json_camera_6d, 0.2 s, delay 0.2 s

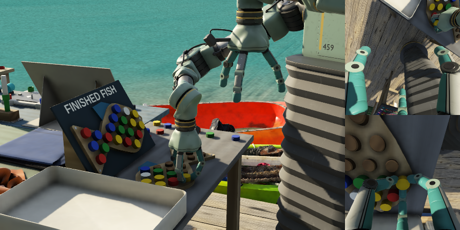R 38 181 1355, 1 95 30, 60 23 -76, 22, tips 0 -19 145, 18 9 145, -16 10 145. L 174 -63 1071, 1 95 30, -58 -23 78, 142, tips 0 82 147, 71 -41 147, -71 -41 147. Base. Camera 601, -1 -95 -30
{"right": {"position": [0.038, 0.181, 1.355], "rotation": [0.798, -0.188, 0.573, 0.603, 0.232, -0.763], "gripper": 0.022, "thumb": [0.000, -0.019, 0.145], "index": [0.018, 0.009, 0.145], "middle": [-0.016, 0.010, 0.145]}, "left": {"position": [0.174, -0.063, 1.071], "rotation": [-0.811, 0.183, -0.555, -0.584, -0.233, 0.777], "gripper": 0.142, "thumb": [0.000, 0.082, 0.147], "index": [0.071, -0.041, 0.147], "middle": [-0.071, -0.041, 0.147]}, "base": [0.000, 0.000, 0.000]}

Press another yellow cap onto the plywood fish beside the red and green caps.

{"right": {"position": [0.037, 0.179, 1.355], "rotation": [0.795, -0.193, 0.575, 0.607, 0.230, -0.761], "gripper": 0.025, "thumb": [0.000, -0.021, 0.145], "index": [0.019, 0.010, 0.145], "middle": [-0.018, 0.011, 0.145]}, "left": {"position": [0.171, -0.061, 1.070], "rotation": [-0.811, 0.185, -0.555, -0.584, -0.232, 0.777], "gripper": 0.142, "thumb": [0.000, 0.082, 0.147], "index": [0.071, -0.041, 0.147], "middle": [-0.071, -0.041, 0.147]}, "base": [0.000, 0.000, 0.001]}
